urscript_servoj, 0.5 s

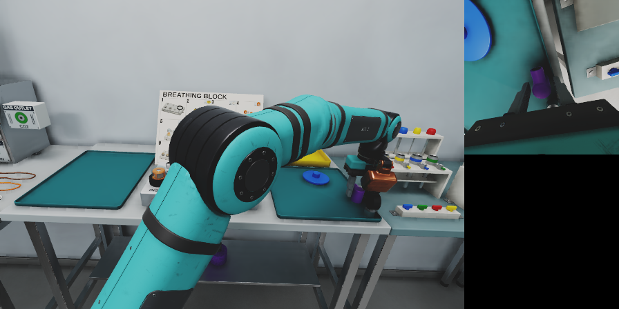R joints 68 31 69 0 80 136, 401 -829 32, 0 0 -100, -40 -92 0, 46. Camera -76 -241 436, 86 -29 -41, -30 -95 4
servoj([1.1813, 0.5378, 1.2000, -0.0004, 1.3977, 2.3672])
rq_move(148)

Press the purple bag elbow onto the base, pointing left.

servoj([1.1806, 0.5376, 1.2008, -0.0010, 1.3981, 2.3680])
rq_move(255)
